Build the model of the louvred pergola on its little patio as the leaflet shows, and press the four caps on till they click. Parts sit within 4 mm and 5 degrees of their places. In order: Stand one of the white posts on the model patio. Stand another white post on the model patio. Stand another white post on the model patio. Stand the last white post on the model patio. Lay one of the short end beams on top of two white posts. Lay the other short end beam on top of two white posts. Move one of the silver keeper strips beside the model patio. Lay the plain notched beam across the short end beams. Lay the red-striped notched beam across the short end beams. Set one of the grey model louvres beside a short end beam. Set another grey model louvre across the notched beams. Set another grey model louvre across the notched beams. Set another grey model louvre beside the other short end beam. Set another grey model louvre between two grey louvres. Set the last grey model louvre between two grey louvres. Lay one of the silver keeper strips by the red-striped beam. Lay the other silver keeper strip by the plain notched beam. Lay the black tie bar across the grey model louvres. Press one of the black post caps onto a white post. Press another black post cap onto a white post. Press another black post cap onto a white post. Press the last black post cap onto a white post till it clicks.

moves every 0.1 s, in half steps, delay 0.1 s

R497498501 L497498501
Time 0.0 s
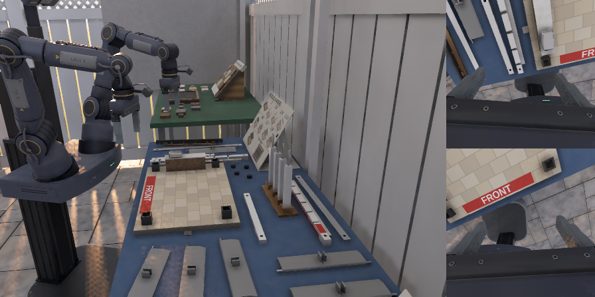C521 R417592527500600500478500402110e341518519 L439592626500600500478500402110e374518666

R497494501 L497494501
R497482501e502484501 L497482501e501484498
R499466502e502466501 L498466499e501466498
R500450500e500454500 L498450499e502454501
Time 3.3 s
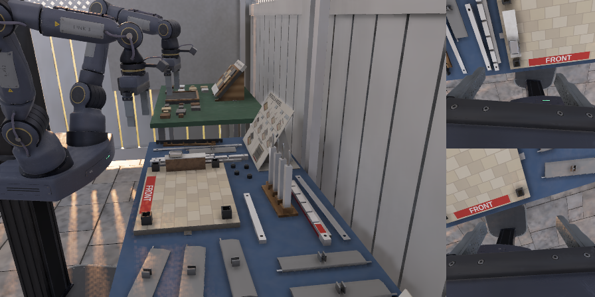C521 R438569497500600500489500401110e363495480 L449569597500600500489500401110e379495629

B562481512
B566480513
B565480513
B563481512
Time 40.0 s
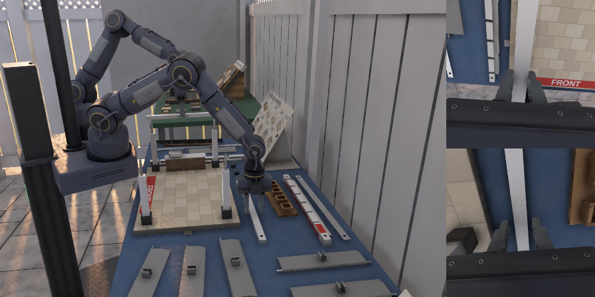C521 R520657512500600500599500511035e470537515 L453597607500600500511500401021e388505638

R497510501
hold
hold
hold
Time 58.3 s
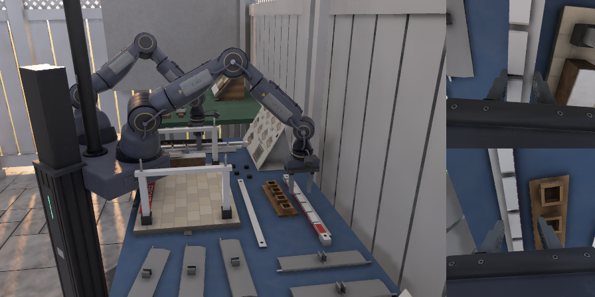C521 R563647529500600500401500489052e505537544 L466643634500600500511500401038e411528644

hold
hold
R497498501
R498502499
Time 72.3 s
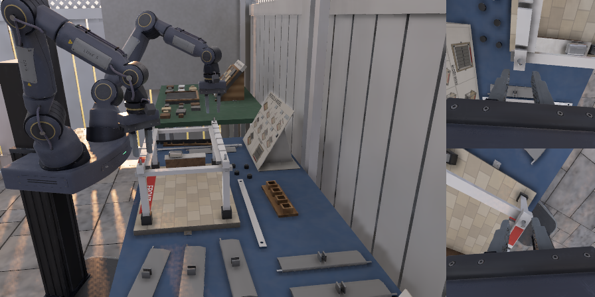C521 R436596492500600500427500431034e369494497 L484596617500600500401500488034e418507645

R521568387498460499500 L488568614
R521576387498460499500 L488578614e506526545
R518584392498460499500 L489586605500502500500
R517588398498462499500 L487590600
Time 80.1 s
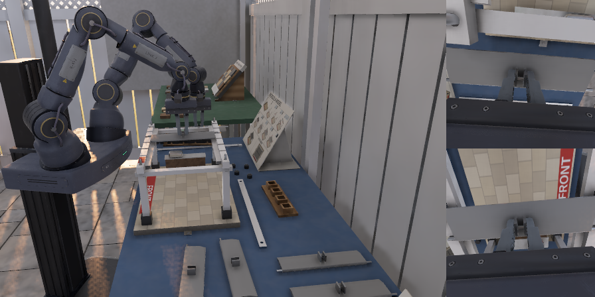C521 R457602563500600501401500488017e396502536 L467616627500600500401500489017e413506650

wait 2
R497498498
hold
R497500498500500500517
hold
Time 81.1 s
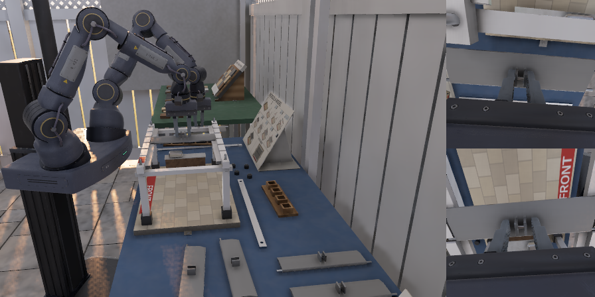C521 R457604563500600501401500488034e397503537 L467616627500600500401500489017e413506650

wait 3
R497472498 L481468496500494500500
R499448495 L465434493500490500500
R498448476500496500500 L448402481500486500500
R501468452500488500500 L444392462500484500500
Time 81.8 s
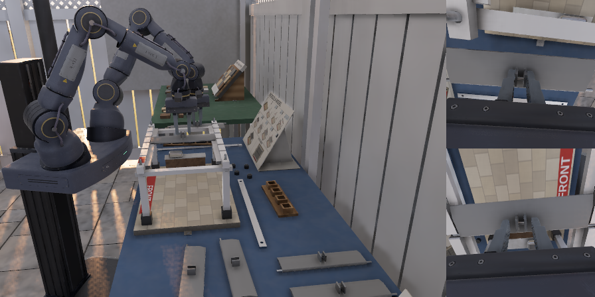C521 R458599563500600501401500488034e394501536 L464610627500600500401500485017e407503650

R507486414500478500500 L454406428500488500500
R513496384500470500500 L469432400
R516504363498464499500 L483462380501508503500
R515510362498462499500 L490488384499516502500
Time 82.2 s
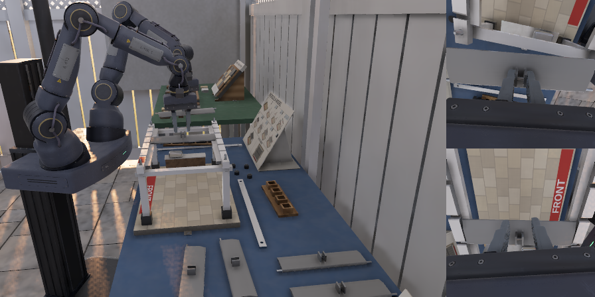C521 R459595547500600501403500475034e393499526 L455592614501600500402501478017e394497648

R514512359500458500500 L494508413500518500500
R513514361500456500500 L496520449500512500500
R513518361498454499500 L497538477
R514526364498452499500 L498546492498502499500
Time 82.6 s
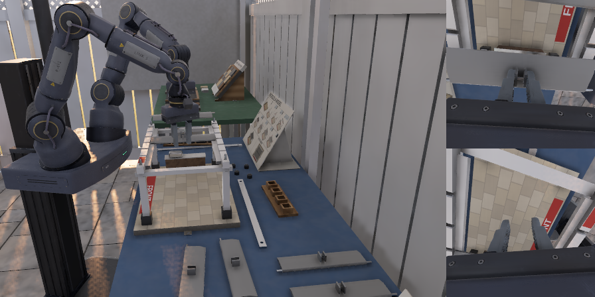C521 R462598519500600501415500448034e394500511 L454592596500600501401500488017e403499643

R515538365500450500500 L497534501
R517548370500450500500 L497512501
R517556373498452499500
R517564377498452499500
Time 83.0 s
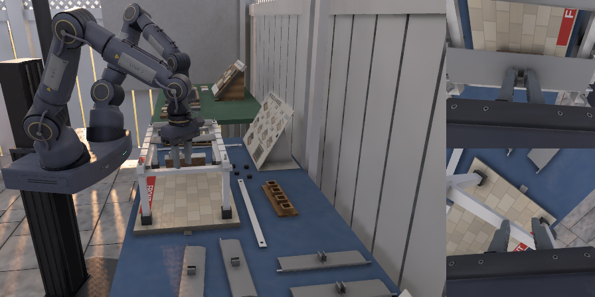C521 R465605491500600501437500422034e399506499 L454599595500600500401500489017e406500642

R517570382498454499500
R516576386498456499500
R516582391498456499500
R518588396501456498500
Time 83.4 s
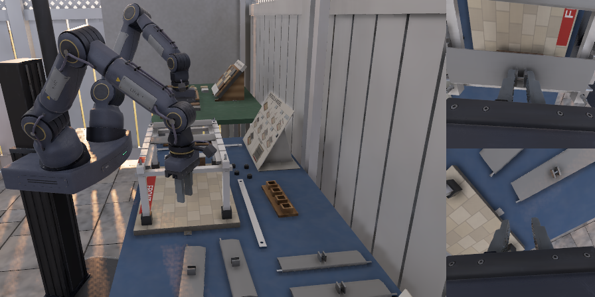C521 R469620466499600500465500406034e406518486 L454599595500600500401500489017e406500642

R517586405501460498500
R515584416498464499500
R511570439498472499500
R506554462498482499500
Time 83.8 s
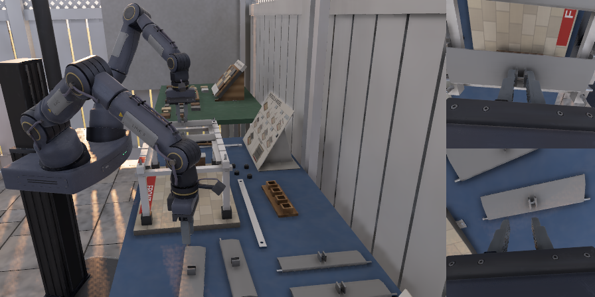C521 R472638446499600501493501400034e413536473 L454599595500600500401500489017e406500642

R503526483499490497500
hold
hold
hold
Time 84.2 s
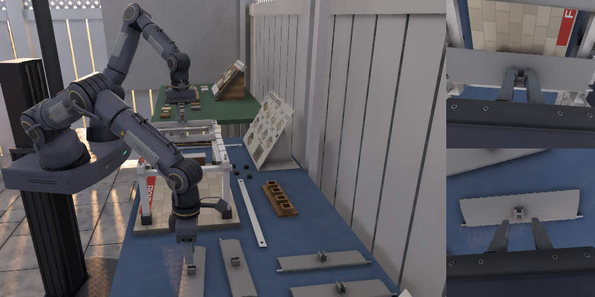C521 R473646440500600500503500400034e414544470 L454599595500600500401500489017e406500642

hold
hold
R500496504 L498500503
hold
R500498504
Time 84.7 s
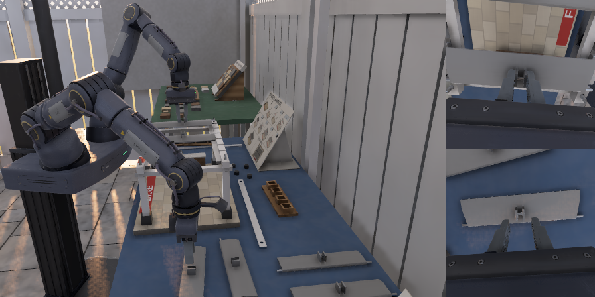C521 R473645441500600500503500400034e414543470 L454599595500600501401500489017e406500642

hold
L499498502
R499500502
R499522502
R500550500
R497560501499502502500
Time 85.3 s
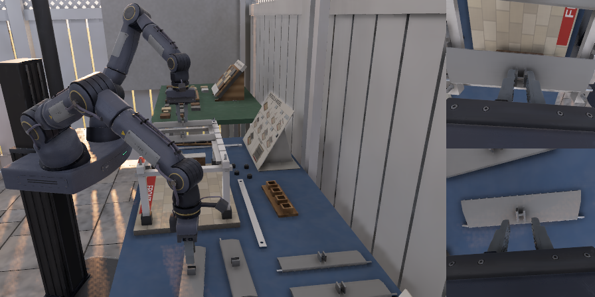C521 R474647441500600500503500400034e415544470 L454599595500600500401500489017e406500643

R497552501499502502466
R499528502
R498510499
hold
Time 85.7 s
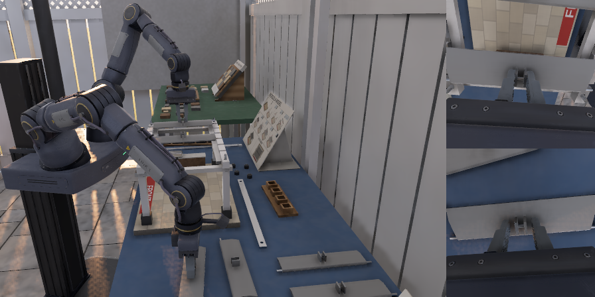C521 R473658441499600500502500400034e418552470 L454599595500600500401500489017e406500643

hold
R499498502
hold
hold
hold
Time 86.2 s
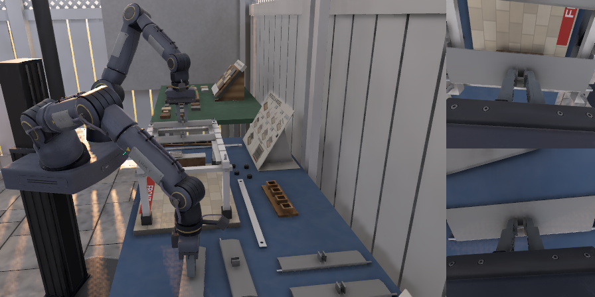C521 R473658441499600500502500400017e418552470 L454599595500600500401500489017e406500643

R498476503
R498450503
R496430507499506497500
R494422515500514500500
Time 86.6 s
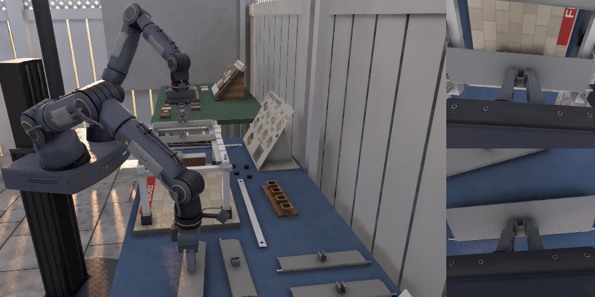C521 R474652441500600500502500400017e417549470 L454599595500600501401500489017e406500643

R490402532500532500500
R488386551500548500500
R484376565500558500500
R481382570502558501500
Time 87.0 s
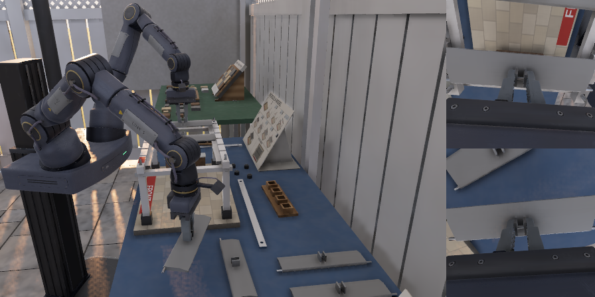C521 R472631448500600499476500403017e412533476 L454599595500600501401500489017e406500643

R482386578502560501500
R481392582502558501500
R482400592500554500500
R482404604500552500500
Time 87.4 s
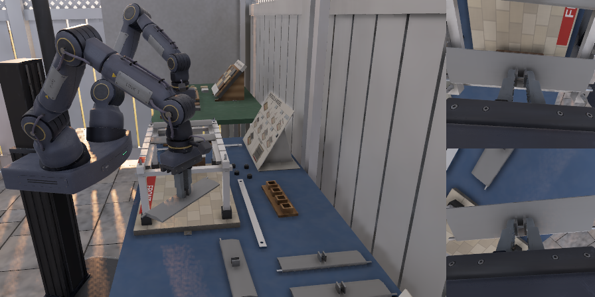C521 R469609464500600500439500421017e404515487 L454599595500600501401500489017e406500643

R483418615502548501500
R482434620502544501500
R484452628502542501500
R485470631500540500500
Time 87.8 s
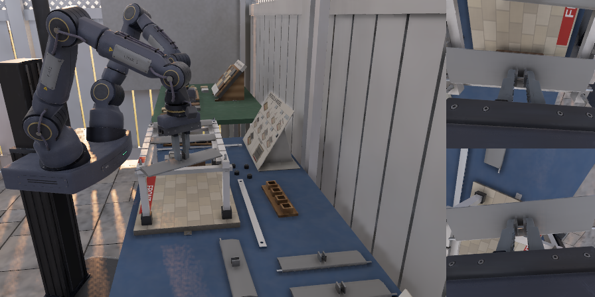C521 R466593488500600500416500445017e395504499 L454599595500600500401500489017e406500643

R484490637502540501500
R483508634502540501500
R482522629502538501500
R483528615500536500500
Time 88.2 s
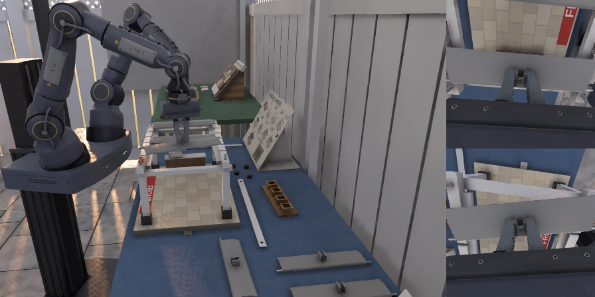C521 R463592515500600501404500471017e392500510 L454599595500600500401500489017e406500643

R487530585500528500500
R492528553500518500500
R494520526
hold
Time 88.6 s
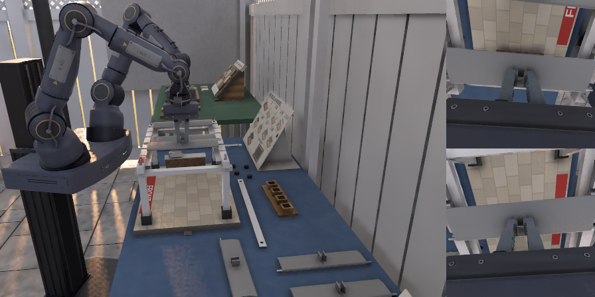C521 R461599531500600500401500488017e394500519 L454599595500600500401500489017e406500643

hold
hold
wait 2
R498498496
hold
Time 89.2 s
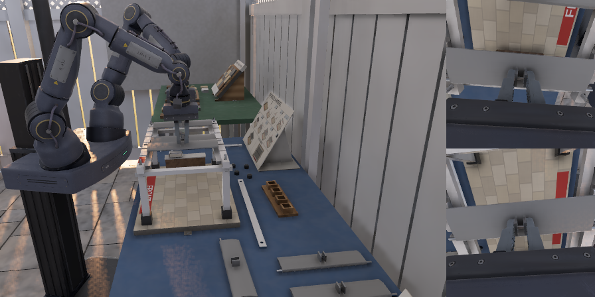C521 R461599532500600500401500488017e395500520 L454599595500600500401500489017e406500643

hold
hold
R498500499501502498500
R498504499 L498502499
R498508499 L497506498502500501500
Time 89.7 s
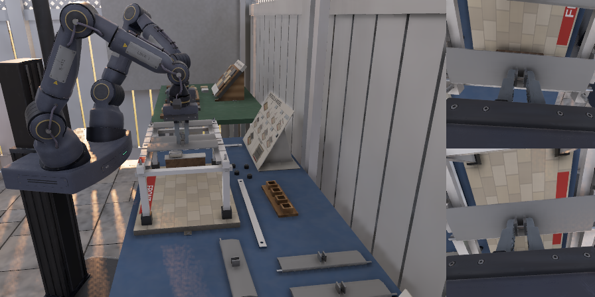C521 R461599531500600501401500489017e395500520 L454599595500600500401500489017e406500643

R497510501 L497510498
R497510501 L498510499e512506503
R497510501 L498510499e511506504
R497510501 L497510501
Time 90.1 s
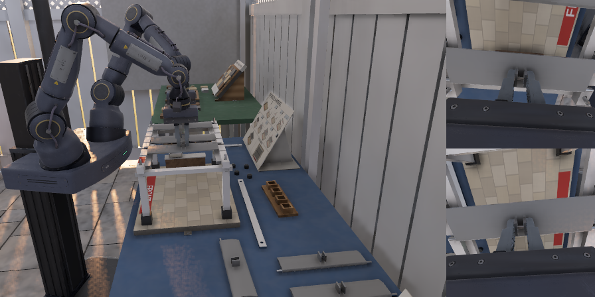C521 R461602531500600501401500489017e395500520 L454601595499600501401500489017e408501642

R498510499 L498510499
R498506499 L498506499
hold
hold
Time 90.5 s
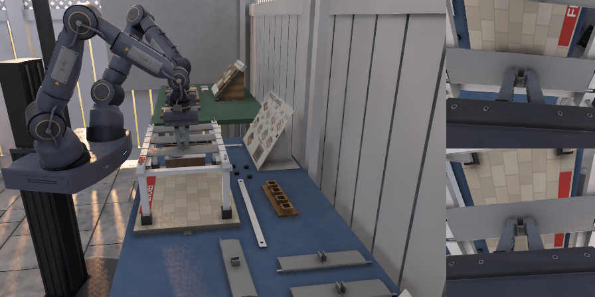C521 R461604532500600501401500489017e396501520 L454603595499600501401500489017e410501642

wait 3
L497498498
hold
hold
R498500499500500500517 L498500499500502500517
R498502499 L498502499
hold
hold
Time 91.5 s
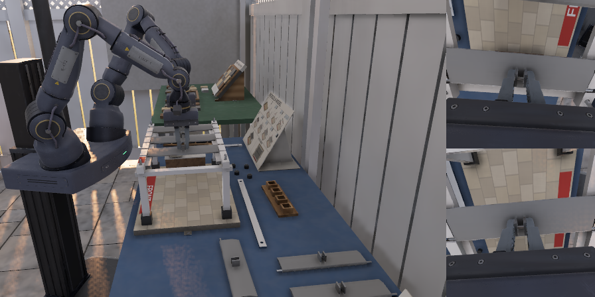C521 R461604532500600501401500489017e397501520 L454604595499600501401500489017e410501642

hold
hold
hold
hold
R497472501 L497472501
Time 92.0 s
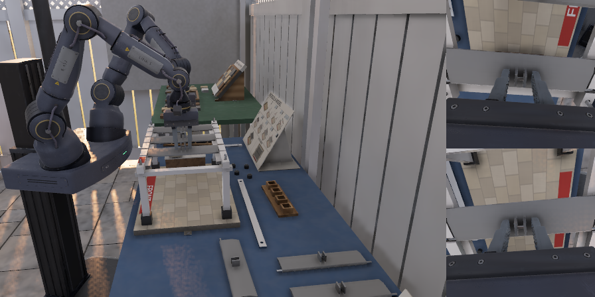C521 R461604531500600501401500489034e397501520 L454604595499600501401500489034e410501642

R498450496500502500500 L497448498
R499450478501504498500 L494444490
R500470453500508500500 L493462477
R505492414500514500500 L491480448
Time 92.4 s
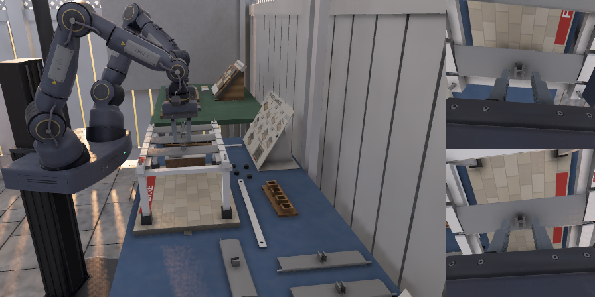C521 R461596529501600501400501491034e393499519 L453595594500600501401500489034e406500643

R509512384500518500500 L487492425
R512530367500522500500 L484496425
R513542368500524500500 L485498442
R514554371500524500500 L492498467
